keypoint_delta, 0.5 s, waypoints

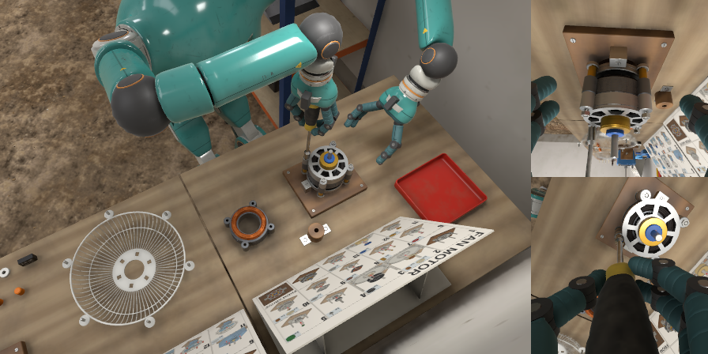R 76 684 491, 1 100 0, 89 -1 -46, 15, tips 0 -17 145, 12 15 146, -12 16 146. L 223 804 525, -50 82 -28, 48 -1 -88, 105, tips 0 61 146, 12 -60 147, -12 -61 147. Base. Camera 930, -2 88 47, 100 3 0

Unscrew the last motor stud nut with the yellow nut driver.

R502499500516501470484501529t500521490i500484493m500483493 L500500500502500496498500504t500501500i500500500m500500500 B500500500
